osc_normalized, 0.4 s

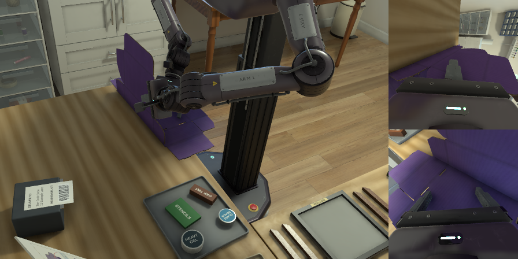R 314 20 818, 55 56 -62, 71 -70 0, 110. L 412 95 947, 9 -86 -50, -6 -50 86, 0. Base. Camera 788 1008 1623, -41 -66 -63, -88 48 7

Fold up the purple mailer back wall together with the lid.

[-0.006, 0.001, 0.002, 0.000, 0.000, 0.000, -1.00, -0.003, 0.000, 0.003, 0.000, 0.003, 0.002, 0.99, 0.000, 0.000, 0.000]
